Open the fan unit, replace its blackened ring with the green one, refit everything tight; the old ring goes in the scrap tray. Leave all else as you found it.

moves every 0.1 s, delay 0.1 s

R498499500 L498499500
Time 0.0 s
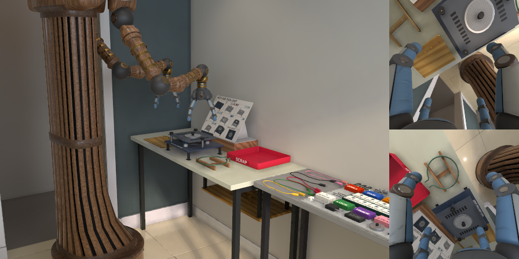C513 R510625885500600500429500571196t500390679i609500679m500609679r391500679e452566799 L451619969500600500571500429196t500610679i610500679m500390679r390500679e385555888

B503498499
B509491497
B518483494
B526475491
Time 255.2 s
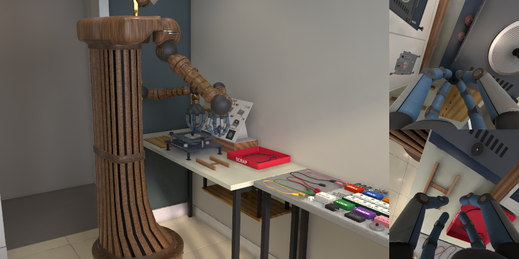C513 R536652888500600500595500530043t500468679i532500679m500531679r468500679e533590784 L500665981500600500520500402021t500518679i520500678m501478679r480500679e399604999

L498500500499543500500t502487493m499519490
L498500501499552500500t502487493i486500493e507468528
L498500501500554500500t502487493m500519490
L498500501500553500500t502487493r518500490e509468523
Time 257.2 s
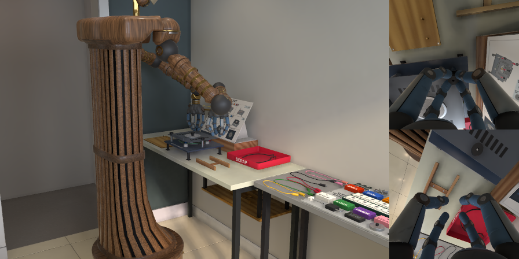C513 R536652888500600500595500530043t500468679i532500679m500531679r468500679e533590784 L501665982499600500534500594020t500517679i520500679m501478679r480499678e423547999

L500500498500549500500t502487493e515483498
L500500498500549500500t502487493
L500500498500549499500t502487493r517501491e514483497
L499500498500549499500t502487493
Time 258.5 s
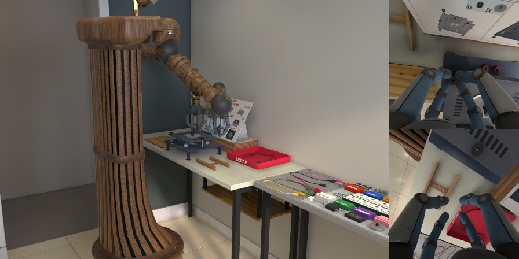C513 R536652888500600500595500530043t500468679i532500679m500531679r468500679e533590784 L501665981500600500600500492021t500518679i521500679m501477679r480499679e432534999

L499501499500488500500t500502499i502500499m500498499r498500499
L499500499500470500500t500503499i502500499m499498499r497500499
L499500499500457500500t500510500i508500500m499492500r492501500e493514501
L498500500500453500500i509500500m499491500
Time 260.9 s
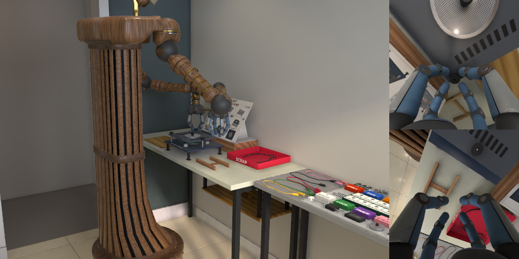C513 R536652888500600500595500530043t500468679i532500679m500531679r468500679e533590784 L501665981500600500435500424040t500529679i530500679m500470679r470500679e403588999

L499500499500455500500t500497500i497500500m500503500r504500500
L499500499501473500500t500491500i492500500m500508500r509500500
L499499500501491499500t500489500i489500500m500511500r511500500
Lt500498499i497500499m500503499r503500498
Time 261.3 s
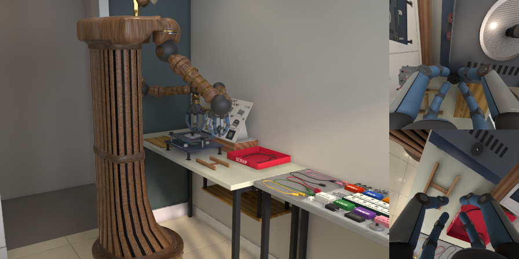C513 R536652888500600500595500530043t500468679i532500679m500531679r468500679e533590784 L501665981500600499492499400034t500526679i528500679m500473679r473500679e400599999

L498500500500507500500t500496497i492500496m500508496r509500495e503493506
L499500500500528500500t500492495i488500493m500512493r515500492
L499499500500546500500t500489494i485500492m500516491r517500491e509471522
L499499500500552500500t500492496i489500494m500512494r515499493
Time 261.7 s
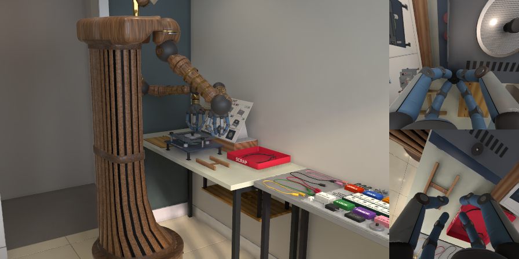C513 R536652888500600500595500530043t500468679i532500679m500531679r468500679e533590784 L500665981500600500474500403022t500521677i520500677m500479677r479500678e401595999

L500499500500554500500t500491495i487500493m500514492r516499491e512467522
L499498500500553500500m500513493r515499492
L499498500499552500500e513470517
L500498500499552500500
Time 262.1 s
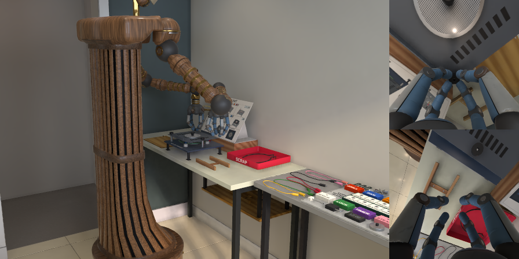C513 R536652888500600500595500530043t500468679i532500679m500531679r468500679e533590784 L500665981500600501412500452021t500520677i520500677m500480677r480500678e406581999

L500498500499551500500e515471512
L500499500500551500500
L500499500500551499500e514472509
L499498500499550500500
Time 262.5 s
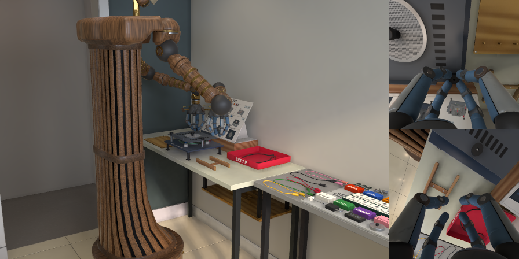C513 R536652888500600500595500530043t500468679i532500679m500531679r468500679e533590784 L500665981499600500404499529021t500520677i520500677m500480677r480500677e411569999

L500498500500550500500
L500499500500549500500e514476505
L500498500500549500500
L500498500499549500500
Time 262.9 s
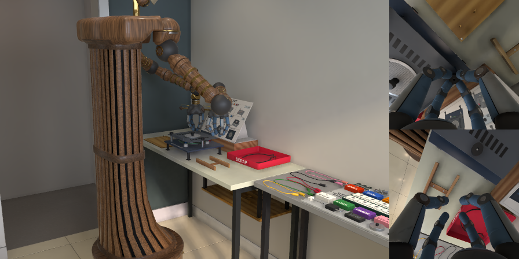C513 R536652888500600500595500530043t500468679i532500679m500531679r468500679e533590784 L500665981499600500452499588021t500520677i520500677m501480677r480500677e417557999

L500498500499548500500e512478503
L500498500500548499500
L499499500500549499500e514480500
L500498500500549500500
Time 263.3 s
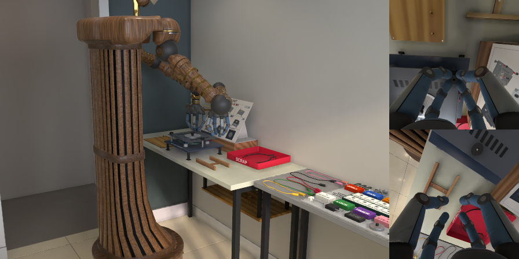C513 R536652888500600500595500530043t500468679i532500679m500531679r468500679e533590784 L500665981500600500526500597021t500520677i520500677m501480677r480500677e422548999

L500498500500549500500
L500499500500549500500e514482498
L499499500500549500500
L499498500500548500500e513483497
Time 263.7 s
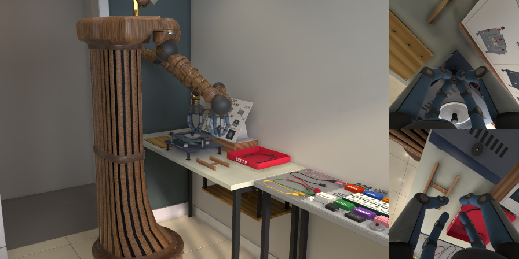C513 R536652888500600500595500530043t500468679i532500679m500531679r468500679e533590784 L500665981500600500585500552021t500520677i520500677m501479677r480500677e428539999

L499498500500548500500
L499499500500549499500e511484497
L499498500499539499500
L499498500500519500500
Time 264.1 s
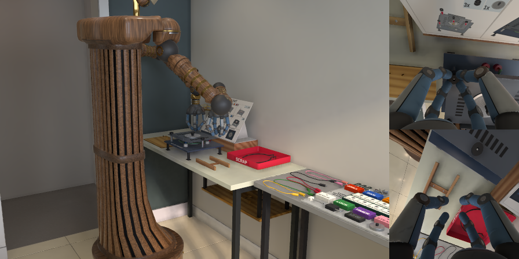C513 R536652888500600500595500530043t500468679i532500679m500531679r468500679e533590784 L500665981500600501598500479021t500520677i520500677m500479677r480500678e433532999

L500499500500505500500
Lt500494497i489501494m499511494r513500493
Lt500493496i488501493m499513493r515500492
L499498500500499500500t500496498i493501497m499507497r508500496
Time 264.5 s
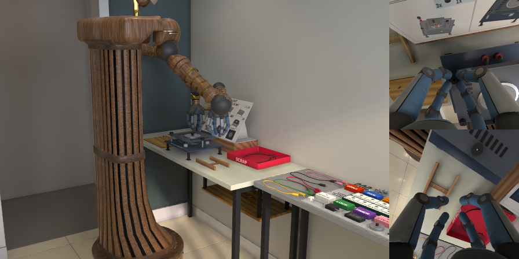C513 R536652888500600500595500530043t500468679i532500679m500531679r468500679e533590784 L500665981500600500593500462021t500520677i520500677m500479677r480500678e434530999

L499498500500498500500t500499500i499500500m500501500r501500500
L499499500500497500500t500501500i501500500m500499500r499500500
L499499500t500501500i502500500m500499500r499500500
L499499500500489500500t500502499i502500499m500498499r498500499
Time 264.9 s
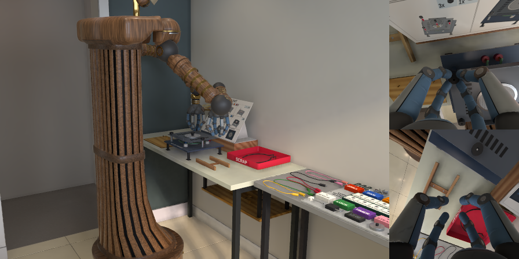C513 R536652888500600500595500530043t500468679i532500679m500531679r468500679e533590784 L500665981500600500594500465023t500521678i521500677m500478678r478500678e434530999

L499499500500471500500t500503499i503500499m500498499r498500499
L499500500500457499500t500505501i505500501m500494500r494501500e492514502
L498500499500452500500t500506502i506500502m500493501r493501501
L499499499500452500500i505500502
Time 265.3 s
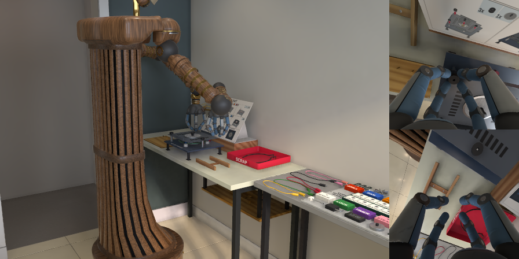C513 R536652888500600500595500530043t500468679i532500679m500531679r468500679e533590784 L501665981500600500599500513032t500525677i525500677m501474677r474500678e432534999

L498500500501451500500t500503501m499498501r497500501
L499500500501451500500e491516501
L498500499500451500500t500501500
L499499499500452500500i501500500
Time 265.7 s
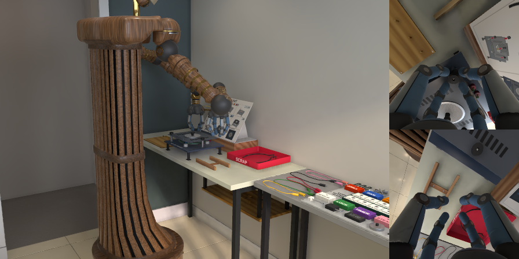C513 R536652888500600500595500530043t500468679i532500679m500531679r468500679e533590784 L501665982500600500563500578039t500529679i529500678m500470679r470500679e427542999

L499500500500452500500e489520499
L498500500500451500500
L499500499500451500500
L499500500501451500500e490521497
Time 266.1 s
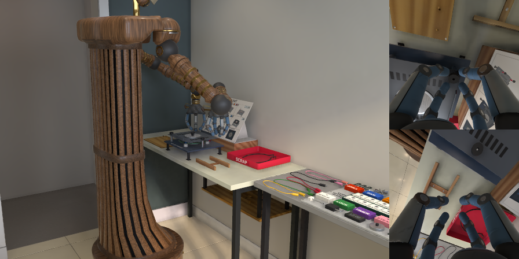C513 R536652888500600500595500530043t500468679i532500679m500531679r468500679e533590784 L501665981500600500492500600040t500529679i529500678m500470679r470500679e421551999

L499499500501452500500
L499499499500452500500
L499500500500451500500e489524494
L499500500500451500500
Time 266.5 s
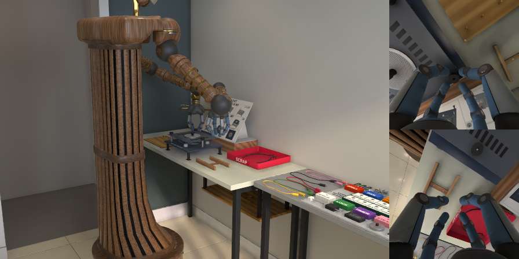C513 R536652888500600500595500530043t500468679i532500679m500531679r468500679e533590784 L501665981499600500425500566040t500529679i529500678m500470679r470500679e415561999

L499500500500451500500e490524492
L498500499501450500500
L499499500501449500500
L499499499500449500500e489528487
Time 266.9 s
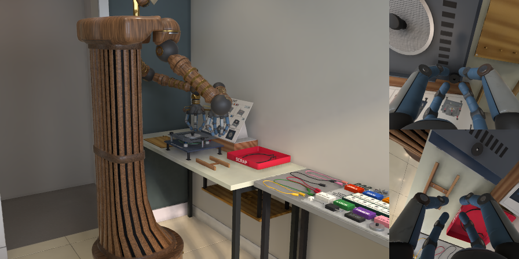C513 R536652888500600500595500530043t500468679i532500679m500531679r468500679e533590784 L500665981499600500400499495040t500529679i529500678m500470679r470500679e410572999

L498500499500449500500
L498500500501449500500e491528484
L499500500501449500500
L500499500501449499500e493529480
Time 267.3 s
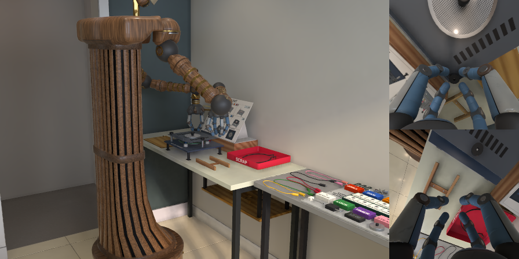C513 R536652888500600500595500530043t500468679i532500679m500531679r468500679e533590784 L500665981500600499434499425040t500529679i529500678m500470679r470500679e404585999

L499500499501449499500
L499500499500449500500e495528476
L499500500500460500500t500495500i495500500m500505500r506500500
L499500500501480500500t500489500i490500500m500511500r512500500
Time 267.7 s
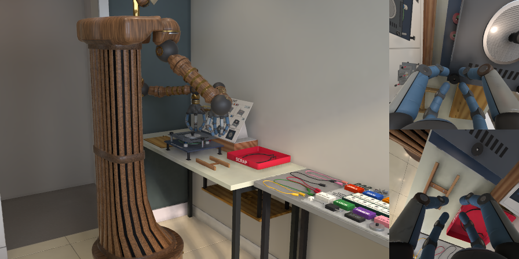C513 R536652888500600500595500530043t500468679i532500679m500531679r468500679e533590784 L501665981500600499506499400039t500529679i529500678m500470679r470500679e400599999

Lt500489500i489500500m500511500r512500500
L499499499500501500500t500497499i495500498m500506498r506500497
L499499500500515500500t500495496i491500495m500510494r511500493
L499500500500536500500t500492494i488500492m500514491r515500490e506477520
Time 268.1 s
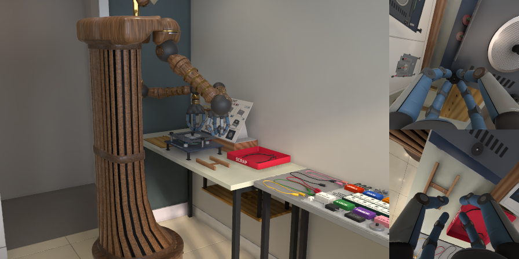C513 R536652888500600500595500530043t500468679i532500679m500531679r468500679e533590784 L501665981500600500513500401025t500522679i521500678m500478679r477500680e400601999

L499499500500550499500t500493495i491500494m500511493r512500493
L499498500500554499500t500492496i490500495m500512494r513500493e509467526
L499497500500553500500t500491495i489500494m500513493r515500492
L499497500500552500500i488500494m499514493e513468520
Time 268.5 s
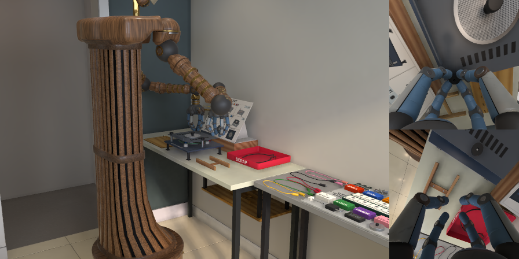C513 R536652888500600500595500530043t500468679i532500679m500531679r468500679e533590784 L501666981500600500450500413022t500521677i520500677m500479678r478500678e402590999

L499498500499552500500m499514492
L499498500499551500500i488499493
L499497500500551500500e514470514
L499497500500551500500
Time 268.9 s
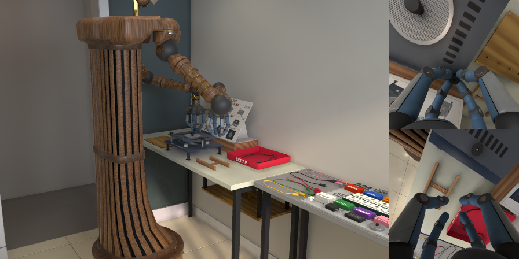C513 R536652888500600500595500530043t500468679i532500679m500531679r468500679e533590784 L500666981500600500403500476022t500521677i520501677m500480677r479500678e407577999

L500497500500551500500e515471510
L500497501500551500500
L500498501499550500500
L500497500499549500500e515474506
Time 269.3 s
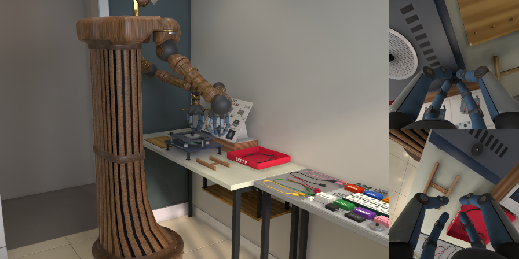C513 R536652888500600500595500530043t500468679i532500679m500531679r468500679e533590784 L500666981500600500421500561022t500521677i521501677m501480677r479500678e414564999

L499497500500549500500t500490495m497513493r514501493
L500498500500549500500
L500497500500549499500e512478503
L500497500500549499500
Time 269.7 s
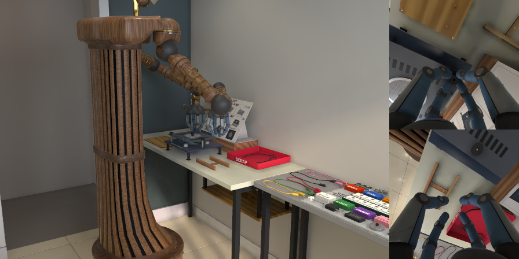C513 R536652888500600500595500530043t500468679i532500679m500531679r468500679e533590784 L500666981499600500485500599022t500521677i521501677m501480677r479500678e419554999

L500498500500549500500
L500497500500548500500e516479499
L500497500500548500500
L500498500500549500500m497514492r514502492
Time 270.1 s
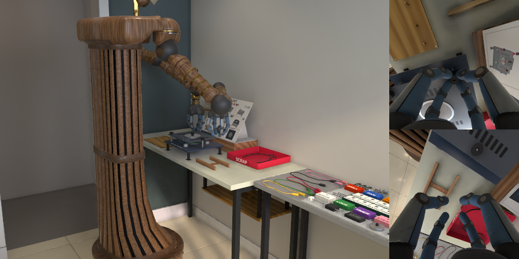C513 R536652888500600500595500530043t500468679i532500679m500531679r468500679e533590784 L500666981500600500557500582022t500520677i521500677m500479678r479500678e425544999

L500498500500549500500e513482498
L500497500500548500500
L500498499500548500500
L500498499499547500500e512483497
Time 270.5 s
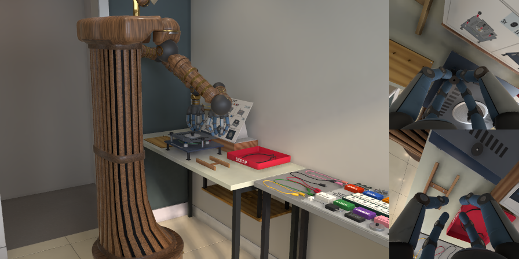C513 R536652888500600500595500530043t500468679i532500679m500531679r468500679e533590784 L500666981500600501598500521022t500520677i520500677m500479678r479500678e430536999

L499497499499530500500
L499497499500510499500
Lt500493496i491500496m498512494r512502494
Lt500492496i489500495m498514493r514502493
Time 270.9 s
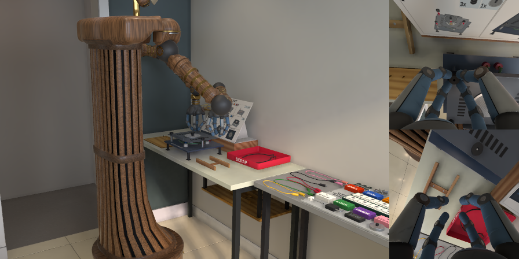C513 R536652888500600500595500530043t500468679i532500679m500531679r468500679e533590784 L500666981500600500599500484022t500520677i520500677m499479678r479500678e433532999

Lt500491495i488500494m498515492r515502492
Lt500495498i493500497m499508496r508501496
L500498499500499500500t500499500i499500500m500501500r501500500
L500498499500498500500t500501500i501500500m500499500r499500500
L499498499500497500500t500502499i502500499m500499499r499500499
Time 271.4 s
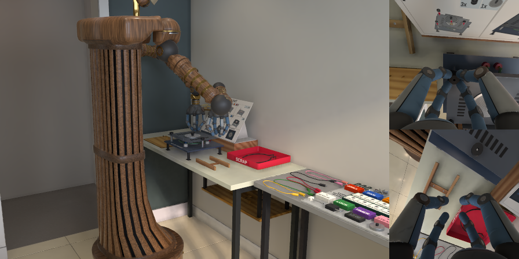C513 R536652888500600500595500530043t500468679i532500679m500531679r468500679e533590784 L500666981500600500599500485023t500521678i521500677m500479678r478500678e433532999

L499499500500488500500t500502499i502500499m499499499r498500499
L499499500500470500500t500503500i502500499m499498499r497500500
L498500500500456500500t500505501i505500501m500495500r494500501
L498500500500452500500t500505501i505500501m500495500e490516502
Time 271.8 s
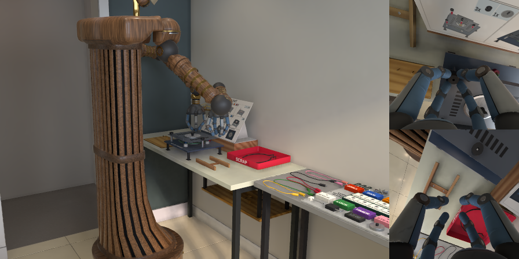C513 R536652887500600500595500530043t500468679i532500679m500531679r468500679e533590784 L501665981500600500600500501027t500523677i523500677m500476678r477500678e432534999

L498500500500451500500t500505501i505500502m500496501r496500501
L499499500500451500500m500498501
L498500500500451500500e490519500
L499500500501451500500r499500500
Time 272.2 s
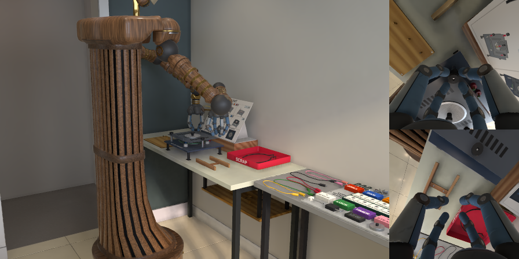C513 R536652888500600500595500530043t500468679i532500679m500531679r468500679e533590784 L501665981500600500566500575039t500529678i529499679m500471678r471500679e426542999

L499499499501451500500
L499499499500452500500e491520498
L499500500500452500500
L498500500500451500500
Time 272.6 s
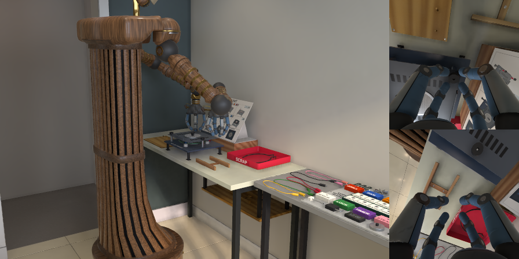C513 R536652888500600500595500530043t500468679i532500679m500531679r468500679e533590784 L501665981500600500496500600040t500530679i529499679m500470679r470500679e421551999

L499499499500451500500e489522496
L499499499500451500500
L499500500501451500500
L499500500500451500500e489524493
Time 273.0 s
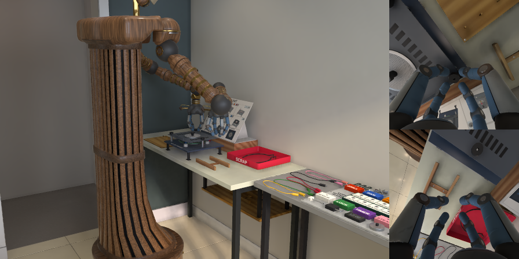C513 R536652888500600500595500530043t500468679i532500679m500531679r468500679e533590784 L501665981499600500435500576040t500530679i529499679m500470679r470500679e415561999

L499500500500450499500
L498500500501449500500
L498499499501449500500e491526489
L499499499500449500500
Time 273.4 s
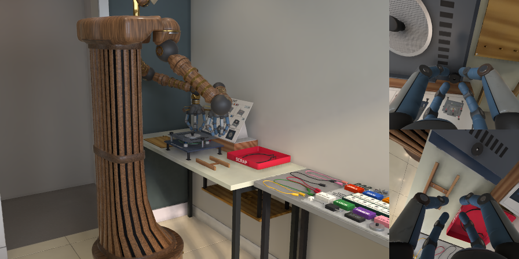C513 R536652888500600500595500530043t500468679i532500679m500531679r468500679e533590784 L500665981500600500400500498040t500530679i529499679m500470679r470500679e409573999

L499500500500449500500
L499500500500449500500e491528483
L499500499501449500500
L499500500501449500500e493529480
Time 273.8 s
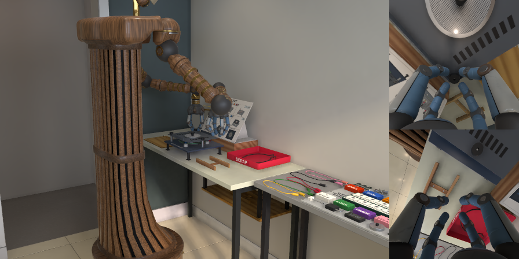C513 R536652888500600500595500530043t500468679i532500679m500531679r468500679e533590784 L501665981500600499432499427040t500530679i529499679m500470679r470500679e404586999

L499500500501449499500
L499499499501449500500e495528476
L499499499500449500500i499501500m500501500r501500500
L499500500501464500500t500494500i493501500m500507500r507500500
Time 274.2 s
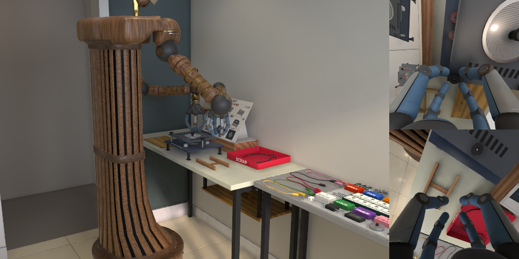C513 R536652888500600500595500530043t500468679i532500679m500531679r468500679e533590784 L501665981500600499505499400040t500530679i529499679m500470679r470500679e400599999

L498500500501485500500t500489500i489500500m500512500r512500500e501507493
Lt500493500i495500499m500506499r506500499
L499500500500502500500t500494497i490500495m500510495r510500495
L499500500500518500500t500488493i481500489m500518489r519500489
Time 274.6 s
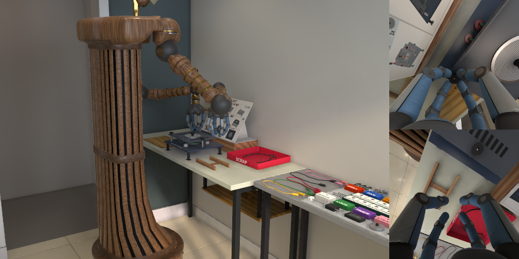C513 R536652887500600500595500530043t500468679i532500679m500531679r468500679e533590784 L500665981500600500538500407025t500522679i522500679m500478680r477500680e399604999

L499499500500540499500t500482489i473500483m500528483r529500482e505476523
L499498500500551499500i474501484m501526484r527499483
L499498500500554500500i476502485m503525484e510467527
L499498500500554500500m504524485r527497483
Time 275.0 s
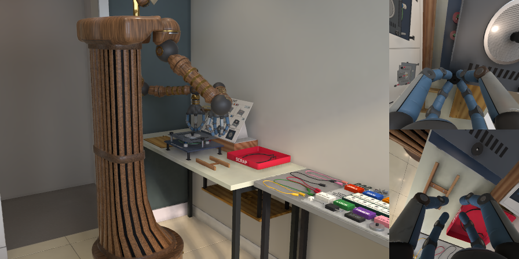C513 R536652888500600500595500530043t500468679i532500679m500531679r468500679e533590784 L501666981500600500488500401020t500520677i519499677m498480677r479502678e401596999

L499498500500553500500e512467522
L499498500499552500500i476503485
L499498501499552500500e513469517
L499498501500551500500
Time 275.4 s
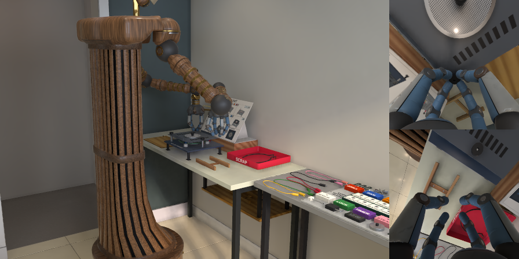C513 R536652888500600500595500530043t500468679i532500679m500531679r468500679e533590784 L501666981500600500418500442020t500520677i519499677m498480677r479502678e405582999

L499498501500551500500
L499498501499551500500i476503485r526496484e514471511
L500498501500550500500
L500498501500550500500
